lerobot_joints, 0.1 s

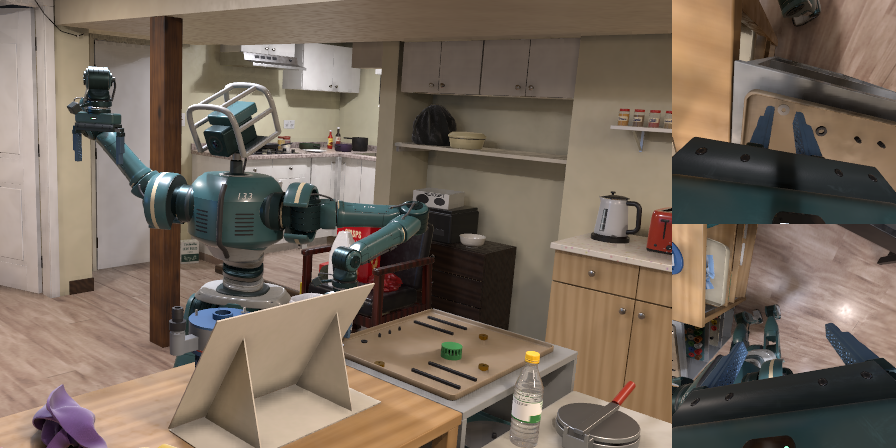R joints -1 135 41 97 -36 112 -145, 297 -292 467, 0 0 -100, 0 -100 0, 110. L joints 81 104 -101 137 -103 74 -87, 243 385 35, 0 -1 -100, -85 52 -1, 28. Torso joints 406. Base. Camera 1947 684 652, -97 -19 -18, -20 98 5
{"right_j1.pos": -0.8, "right_j2.pos": 134.6, "right_j3.pos": 41.0, "right_j4.pos": 96.6, "right_j5.pos": -36.1, "right_j6.pos": 111.9, "right_j7.pos": -144.5, "right_grip.pos": 100, "left_j1.pos": 81.0, "left_j2.pos": 104.0, "left_j3.pos": -101.4, "left_j4.pos": 137.2, "left_j5.pos": -103.4, "left_j6.pos": 74.4, "left_j7.pos": -86.9, "left_grip.pos": 25, "t1.pos": 406.3, "forward.pos": 0.0, "left.pos": 0.0, "turn_left.pos": 0.0}

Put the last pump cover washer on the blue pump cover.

{"right_j1.pos": -0.8, "right_j2.pos": 134.6, "right_j3.pos": 41.0, "right_j4.pos": 96.6, "right_j5.pos": -36.1, "right_j6.pos": 111.9, "right_j7.pos": -144.5, "right_grip.pos": 100, "left_j1.pos": 80.7, "left_j2.pos": 103.6, "left_j3.pos": -101.6, "left_j4.pos": 136.1, "left_j5.pos": -103.4, "left_j6.pos": 73.9, "left_j7.pos": -87.5, "left_grip.pos": 25, "t1.pos": 406.3, "forward.pos": 0.0, "left.pos": 0.0, "turn_left.pos": 0.0}
